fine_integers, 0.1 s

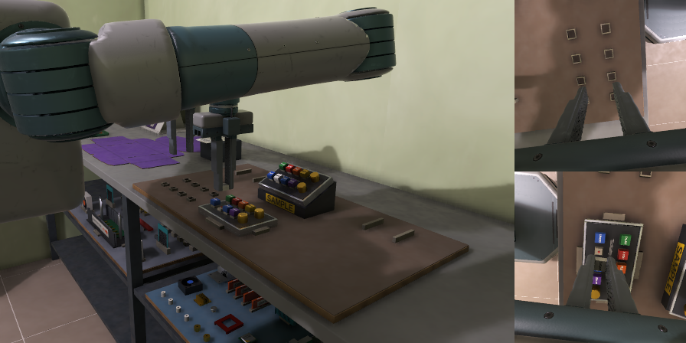R 465 28 98, 0 0 -100, 100 -6 0, 18. L 484 267 132, 0 0 -100, -100 0 0, 40. Base. Camera -46 -742 397, 59 75 -28, 79 -61 3
46469,2843,9814,22837,21497,5,1754,48390,26674,13241,-22202,22196,-2,3954,0,0,0

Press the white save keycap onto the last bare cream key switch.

46139,3380,9760,22298,22132,43,884,48389,26654,13248,-22206,22184,0,3954,-4,10,0
